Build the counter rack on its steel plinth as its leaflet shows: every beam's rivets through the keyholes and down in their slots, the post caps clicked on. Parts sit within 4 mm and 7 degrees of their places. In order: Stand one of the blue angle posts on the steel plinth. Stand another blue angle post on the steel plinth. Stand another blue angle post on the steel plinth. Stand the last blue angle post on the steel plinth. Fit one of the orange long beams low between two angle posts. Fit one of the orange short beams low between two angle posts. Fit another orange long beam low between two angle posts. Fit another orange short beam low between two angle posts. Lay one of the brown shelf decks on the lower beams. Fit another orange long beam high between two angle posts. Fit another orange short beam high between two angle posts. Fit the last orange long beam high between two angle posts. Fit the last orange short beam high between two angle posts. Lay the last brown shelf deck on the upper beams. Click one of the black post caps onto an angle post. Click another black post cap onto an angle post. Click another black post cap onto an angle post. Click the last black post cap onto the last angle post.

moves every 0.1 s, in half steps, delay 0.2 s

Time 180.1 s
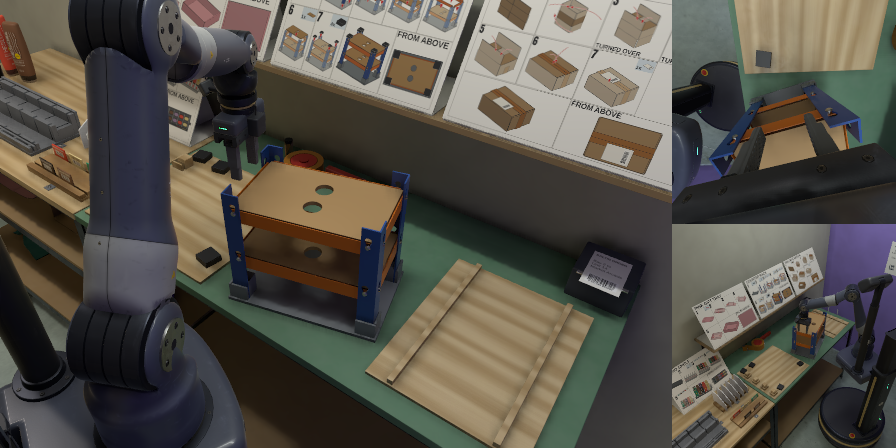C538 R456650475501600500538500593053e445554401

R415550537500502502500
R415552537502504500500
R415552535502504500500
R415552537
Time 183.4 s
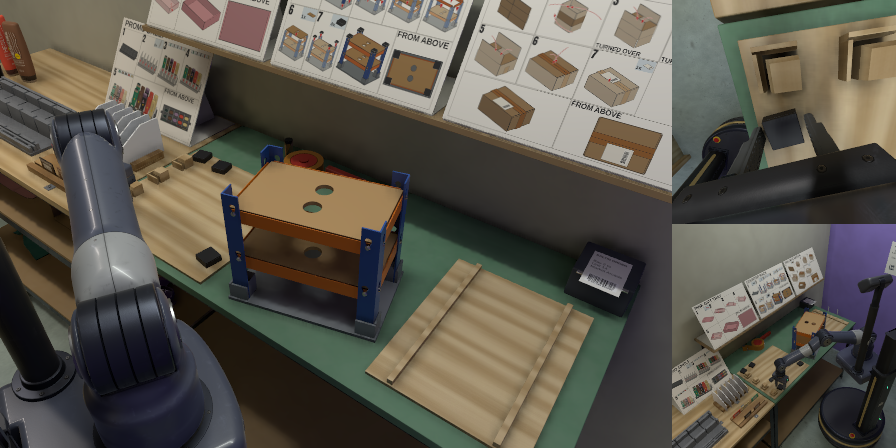C538 R375707512501600500547500588047e405613441

R502498498500500500490
R500498498502500500490
R500498498502500500490
hold
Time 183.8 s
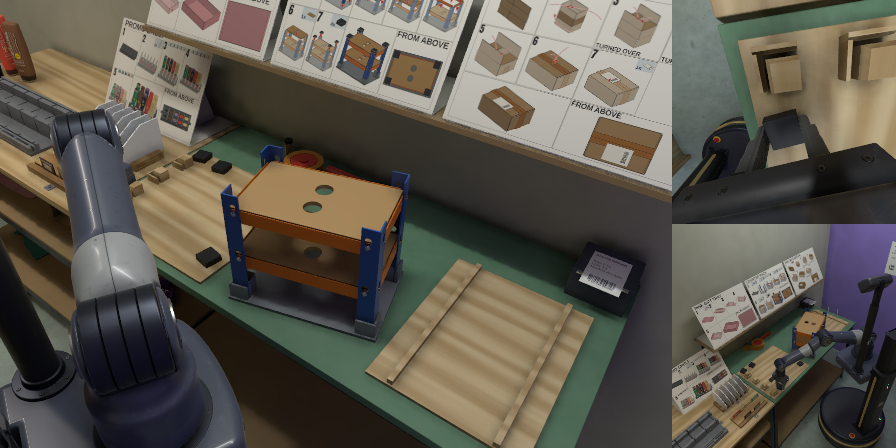C538 R376707512501600500547500588040e405612441

hold
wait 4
R502500500
hold
hold
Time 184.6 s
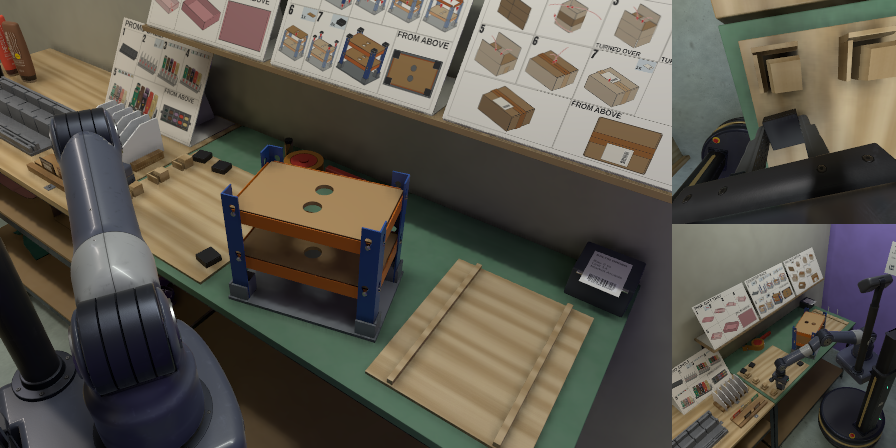C538 R375707512501600500547499588040e405613441

hold
R504474498
R508446494
R523422483
R539414471
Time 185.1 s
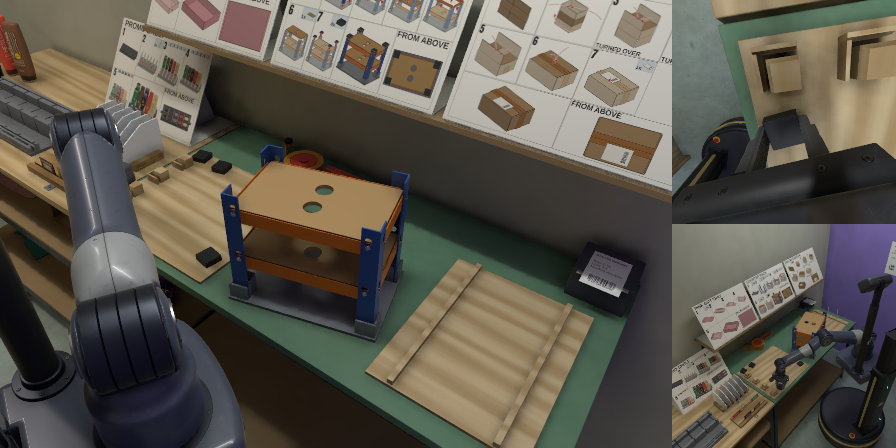C538 R376704512501600501547499588040e406608440

R556418458
R568428448498500500500
R574432447
R576434445
